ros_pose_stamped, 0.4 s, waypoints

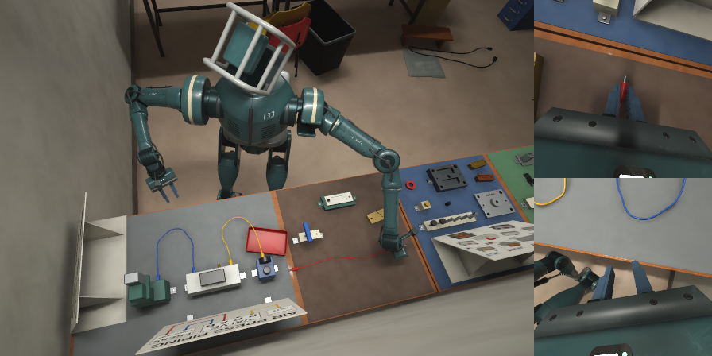R 320 -316 62, 39 32 -86, 64 -76 1, 32. L 414 678 16, -18 57 -80, 96 30 0, 11. Base. Camera 780 73 1223, -46 1 -89, -9 99 5
right_pose: {position: {x: 0.3199, y: -0.3163, z: 0.0618}, orientation: {x: -0.906, y: -0.332, z: -0.247, w: 0.086}}
right_gripper: {position: 0.0317}
left_pose: {position: {x: 0.4139, y: 0.6780, z: 0.0156}, orientation: {x: -0.563, y: -0.764, z: -0.188, w: 0.254}}
left_gripper: {position: 0.0114}
base: {forward: 0.0000, left: 0.0000, turn_left: 0.000}

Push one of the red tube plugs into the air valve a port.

right_pose: {position: {x: 0.3196, y: -0.3164, z: 0.0619}, orientation: {x: -0.906, y: -0.332, z: -0.248, w: 0.087}}
left_pose: {position: {x: 0.4139, y: 0.6780, z: 0.0356}, orientation: {x: -0.564, y: -0.762, z: -0.191, w: 0.255}}
left_gripper: {position: 0.0004}
base: {forward: 0.0000, left: -0.0002, turn_left: 0.000}
